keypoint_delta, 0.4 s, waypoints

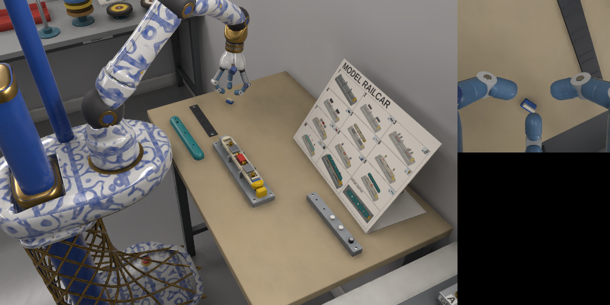R -27 863 1262, -13 98 -18, -86 -3 50, 36, tips 0 -27 133, 23 13 133, -22 13 132. Base. Camera 950, -2 67 74, 100 3 0

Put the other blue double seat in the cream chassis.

R492548546505505515485494486t500499500i500501500m500500500 B500500500
